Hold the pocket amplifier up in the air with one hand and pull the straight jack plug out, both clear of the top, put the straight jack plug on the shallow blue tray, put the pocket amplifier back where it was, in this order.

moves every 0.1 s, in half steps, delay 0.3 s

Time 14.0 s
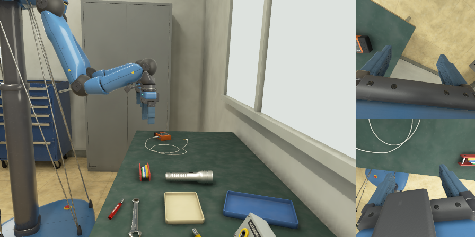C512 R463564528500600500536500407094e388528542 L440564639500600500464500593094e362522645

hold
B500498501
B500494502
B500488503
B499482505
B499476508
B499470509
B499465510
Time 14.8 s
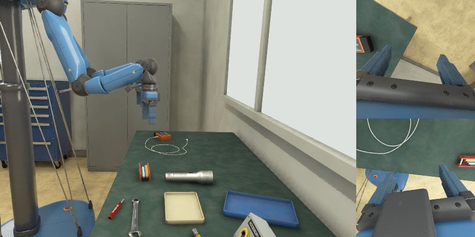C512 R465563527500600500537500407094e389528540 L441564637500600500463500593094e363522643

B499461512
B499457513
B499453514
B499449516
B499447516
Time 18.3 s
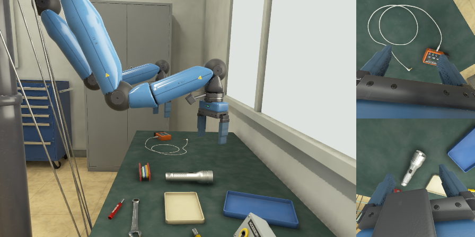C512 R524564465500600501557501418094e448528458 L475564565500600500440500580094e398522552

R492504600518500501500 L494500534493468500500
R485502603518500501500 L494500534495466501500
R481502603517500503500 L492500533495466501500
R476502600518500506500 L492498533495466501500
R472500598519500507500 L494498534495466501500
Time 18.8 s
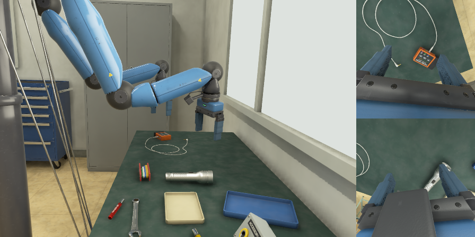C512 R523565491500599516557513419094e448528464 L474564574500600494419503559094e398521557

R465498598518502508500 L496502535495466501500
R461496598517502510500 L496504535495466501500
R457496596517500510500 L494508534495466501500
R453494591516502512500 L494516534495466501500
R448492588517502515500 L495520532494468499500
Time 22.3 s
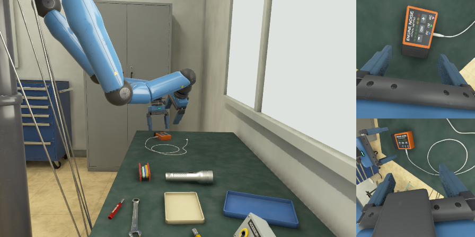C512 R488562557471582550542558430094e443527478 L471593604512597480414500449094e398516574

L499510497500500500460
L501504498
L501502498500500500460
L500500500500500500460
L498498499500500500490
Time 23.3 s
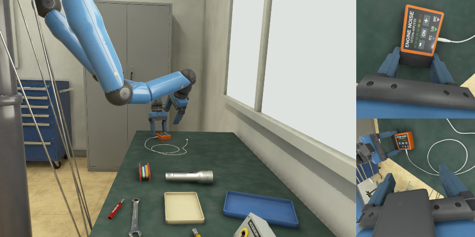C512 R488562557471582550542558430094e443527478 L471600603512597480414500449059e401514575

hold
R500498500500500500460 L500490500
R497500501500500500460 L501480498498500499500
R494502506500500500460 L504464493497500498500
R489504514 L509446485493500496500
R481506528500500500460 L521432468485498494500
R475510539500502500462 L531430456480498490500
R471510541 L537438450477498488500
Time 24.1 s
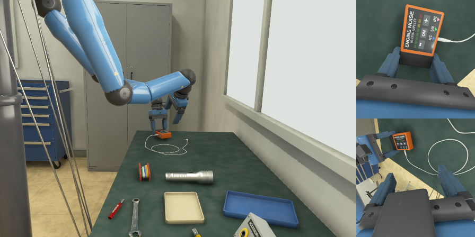C512 R487562557471582550542558430083e442527479 L472596602513597479414500449059e399516574

R474510536 L537450450477498488500
R483506525 L528468461482500492500
R489504514 L516484477489500496500
L506494490
L502498497498500499500
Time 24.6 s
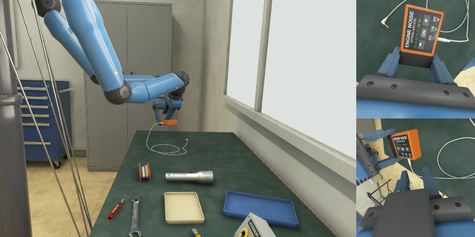C512 R480565568472582550542557430030e441526482 L481578590522590462415499447059e400516572

R500498500
hold
hold
R499504502
R499508506
R495516513
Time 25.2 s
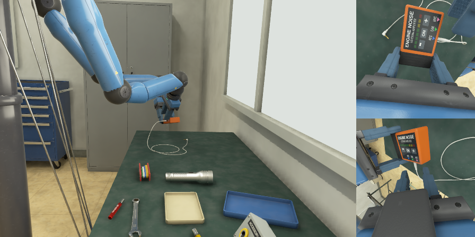C512 R480565569472582550542558430030e441526483 L483577587523588458415498447059e400516572

R491524515
R490528517
R491526515501500498470
R493518512
R494512506
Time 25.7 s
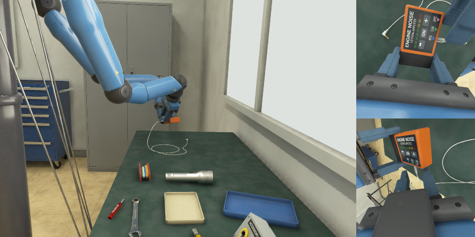C512 R479569571471582550542558430030e440526484 L483577587523588458415498447059e400516572

R498504503
hold
hold
hold
hold
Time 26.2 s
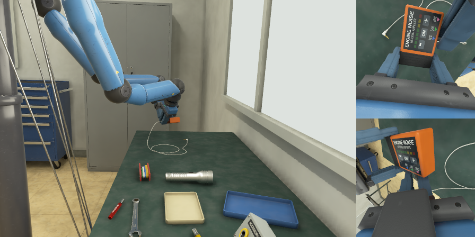C512 R477574574472582550542558430005e440526485 L483577587523588458415498447059e400516572

hold
R497500498
R491500495
R485498491
R478498487
R471498483
R466498480
R462498478
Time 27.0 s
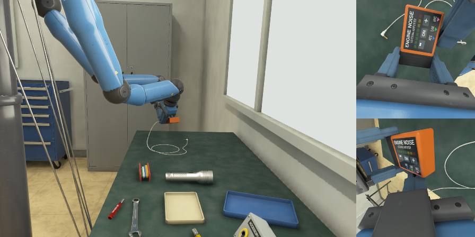C512 R476574574473582551542557430004e438527483 L482577587522587457414497449059e400516572

R464500479
R481498489
R490500494
hold
hold
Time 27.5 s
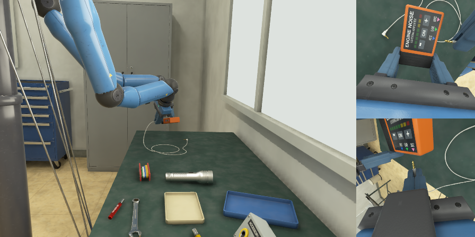C512 R469574570472582551542558430005e434529479 L483577587523588458415498448059e400516572

hold
R505498487499502502500
R515496471497506501500
R528492449494512499500
R540490428491516499500
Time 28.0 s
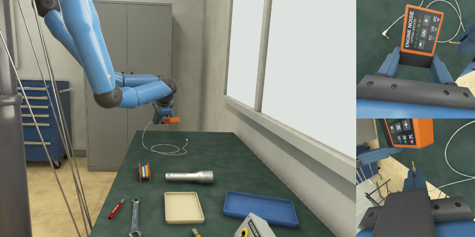C512 R469574568472582550541558429005e433530478 L483577587523588458415498447059e400516572

R547490414490520501500
R552490405488522500500
R553490403488522500500
R554490404488522500500
R554492404488522500500
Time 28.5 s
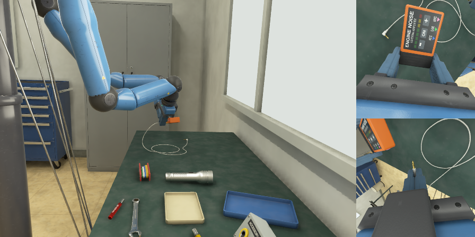C512 R478571550479585548530553421005e431531471 L483577587523588458415498447059e400516572

R553492403486522501500
R554494402486522501500
R554494402488522500500
R554494402488522500500
R554494402487522499500
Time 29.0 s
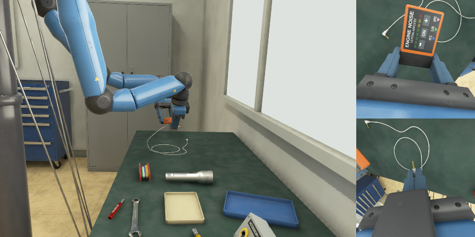C512 R493569523488590542512543411005e430533464 L483577587523588458415498447059e400516572

R554494402487522499500
R554494402487522499500
R555496400487522502500
R555498400487522502500
R554498402487522499500
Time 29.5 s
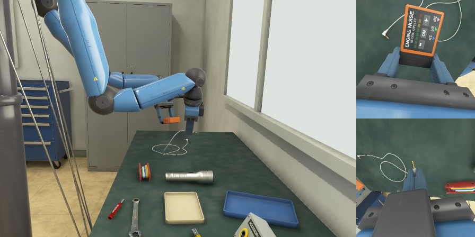C512 R510567493497594533490532406005e435532460 L483577587523588458415498447059e400516572

R554500402487522499500
R553502399487522499500
R552502401487522499500
R554506402488522500500
R554510402488522500500
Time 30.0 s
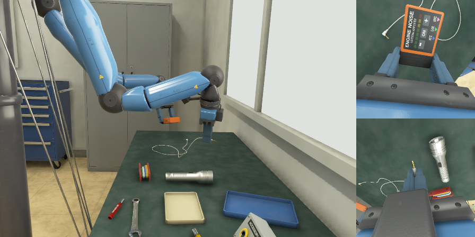C512 R523567468501597523472523407005e444529456 L483577587523588458415498447059e400516572

R552516401487522499500
R551522402487522499500
R551534407487522499500
R547546414487522499500
R537564429488522497500
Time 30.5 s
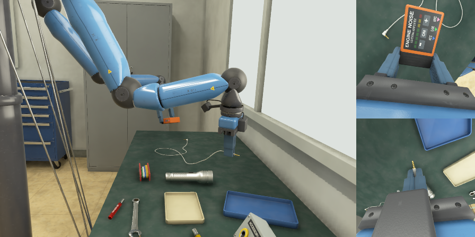C512 R538571441505599512452512413005e456524449 L483577587523588458415498447059e400516572

R526580448489520498500
R516580470489516498500
R507570488492512498500
R501554498496508500500
R500536500
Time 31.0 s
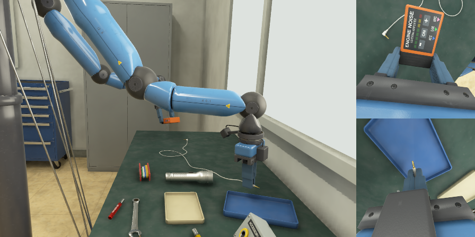C512 R548588422505600500436504423005e468516442 L483577587523588458415498447059e400516572

R500522500
R500512500
hold
hold
hold
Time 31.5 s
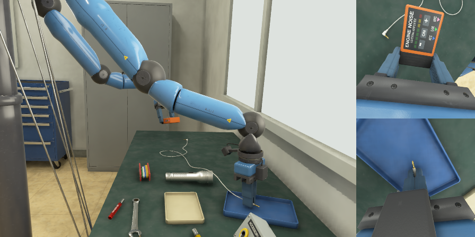C512 R548600421506600497432502427005e473511441 L483577587523588458415498447059e400516572

R500500500500500500523
hold
hold
hold
hold
hold
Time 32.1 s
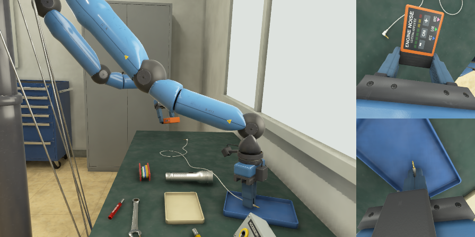C512 R548600421506600497432501427005e474511441 L483577587523588458415498447059e400516572

hold
hold
R500494500 L495500504502500501500
R498486499 L490502513506500501500
R497470501 L478514529511500504500
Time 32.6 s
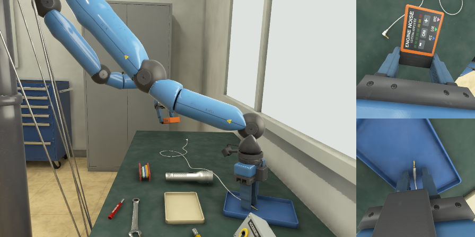C512 R548600421506600497432502427028e474511441 L483577587523588458415498447059e400516572

R499452502 L464532546520502510500
R500438500500500500540 L458548554523502512500
R498432499500500500540 L462564552522502511500
R500436500500500500540 L472566539517502510500
R500450500500500500540 L484558523510500506500
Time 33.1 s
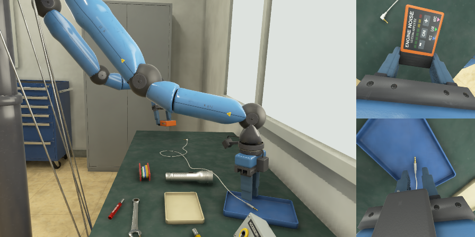C512 R548592421506600497432502427028e470514442 L477582595518593469415499448059e398517572

R500466500500500500540 L492544509506500501500
R500482500500500500532 L499528502
L501516498500500500535
R498498499 L500508500500500500500
L500502500
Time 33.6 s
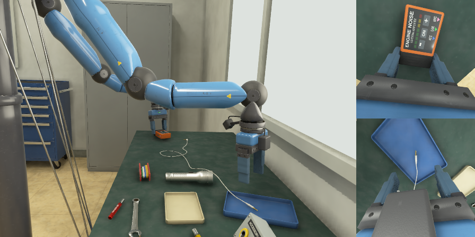C512 R548578421506600497432502426083e467516443 L471598603512597480414500449059e400515574

hold
hold
hold
hold
hold
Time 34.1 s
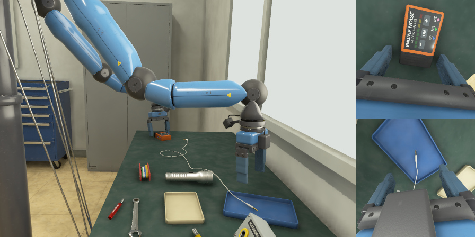C512 R548577421506600497432502426094e467516443 L471600603512597480414500449094e401514575

hold
L498488503
L497474505
L492452509
L489432514
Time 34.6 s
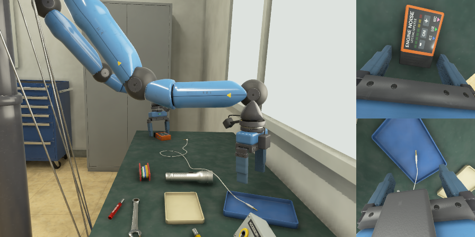C512 R548577421506600497432502426094e467516443 L471599603512597480414500449094e401514575

L490424517
L491428515
L494446510
L496466507
L498484503
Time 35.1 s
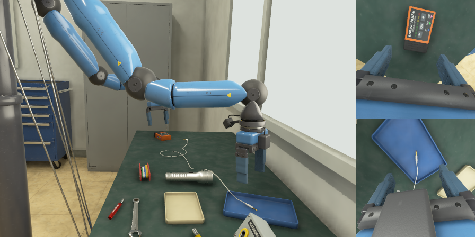C512 R548577421506600497432502426094e467516443 L469583606512597480414500449094e396518574

hold
hold
hold
hold
hold
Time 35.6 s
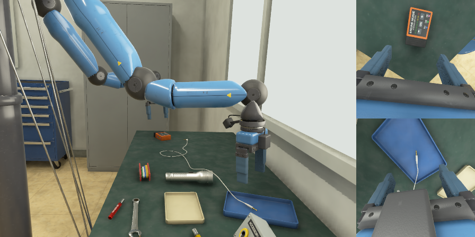C512 R548577421506600497432502426094e467516443 L469577607512597480414500449094e395518574

hold
hold
hold
hold
hold
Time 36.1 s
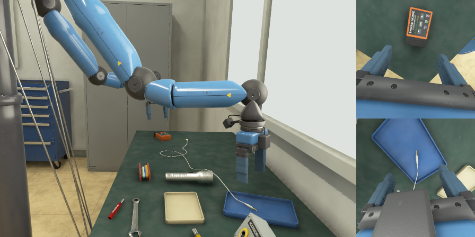C512 R548577421506600497432502426094e467516443 L469577607512597480414500449094e396518574

hold
hold
hold
hold
hold
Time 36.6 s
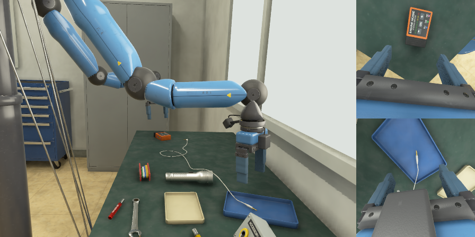C512 R548577421506600497432502426094e467516443 L469577607512597480414500449094e396518574

hold
hold
hold
hold
hold
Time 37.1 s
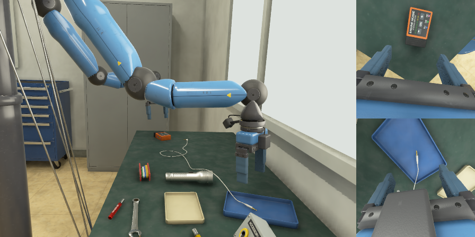C512 R548577421506600497432502426094e467516443 L469577607512597480414500449094e396518574

hold
hold
hold
hold
hold
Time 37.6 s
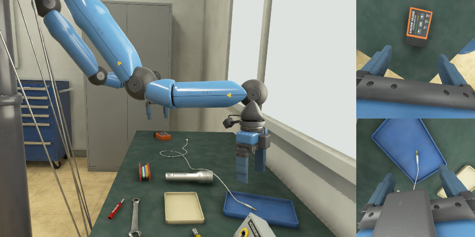C512 R548577421506600497432502426094e467516443 L469577607512597480414500449094e396518574

hold
hold
hold
hold
hold
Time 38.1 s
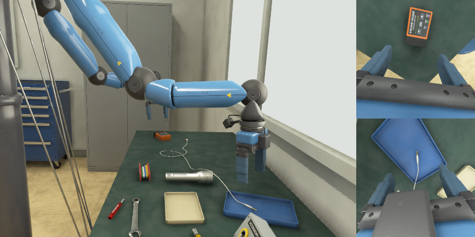C512 R548577421506600497432502426094e467516443 L469577607512597480414500449094e396518574

hold
hold
hold
hold
hold
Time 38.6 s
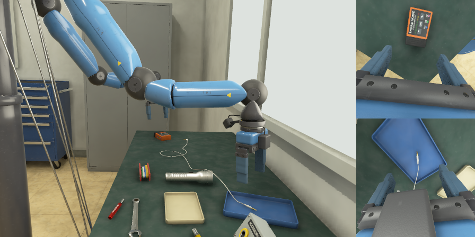C512 R548577421506600497432502426094e467516443 L469577607512597480414500449094e396518574

hold
hold
hold
hold
hold
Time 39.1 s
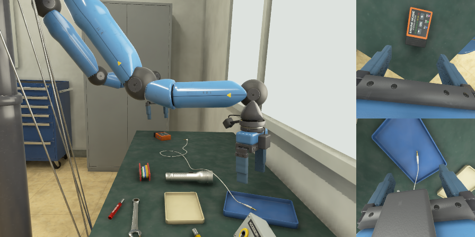C512 R548577421506600497432502426094e467516443 L469577607512597480414500449094e396518574

done
